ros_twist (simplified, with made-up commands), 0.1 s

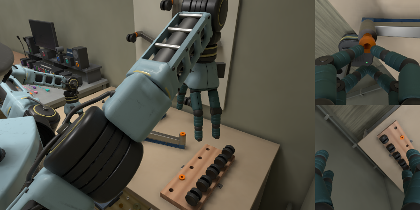R 474 35 458, 0 0 -100, 0 100 0, 112, tips 19 -66 131, 19 66 131, -19 66 131, -19 -66 131. L 96 589 123, 1 -20 -98, 100 7 -1, 8, tips 18 12 129, 19 -13 130, -19 -5 130, -19 6 130. Base. Camera 304 -368 715, 18 87 -46, 98 -20 -1

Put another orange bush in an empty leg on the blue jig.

right_twist: {linear: {x: 0.000, y: 0.000, z: 0.000}, angular: {x: 0.00, y: 0.00, z: 0.00}}
right_gripper: {position: 0.112}
right_thumb: {thumb_x: 0.000, thumb_y: 0.000, thumb_z: 0.000}
right_index: {index_x: 0.000, index_y: 0.000, index_z: 0.000}
right_middle: {middle_x: 0.000, middle_y: 0.000, middle_z: 0.000}
right_ring: {ring_x: 0.000, ring_y: 0.000, ring_z: 0.000}
left_twist: {linear: {x: 0.000, y: 0.000, z: 0.000}, angular: {x: 0.00, y: 0.00, z: 0.00}}
left_gripper: {position: 0.000}
left_thumb: {thumb_x: 0.005, thumb_y: -0.024, thumb_z: -0.015}
left_index: {index_x: 0.000, index_y: 0.036, index_z: -0.026}
left_middle: {middle_x: 0.000, middle_y: 0.030, middle_z: -0.030}
left_ring: {ring_x: 0.000, ring_y: -0.030, ring_z: -0.030}
cmd_vel: {linear: {x: 0.000, y: 0.000}, angular: {z: 0.00}}
